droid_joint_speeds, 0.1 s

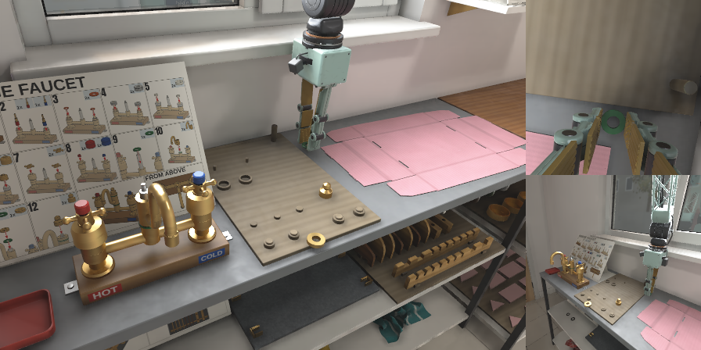R joints -5 57 101 0 22 -85, 817 63 824, 0 0 -100, 100 0 0, 31. Torso joints 231. Camera 109 617 1303, 71 -42 -56, -48 -87 5

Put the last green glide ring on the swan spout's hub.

[-0.23, -0.15, 0.14, 0.03, 0.04, 0.29, 0.85, 0.000]
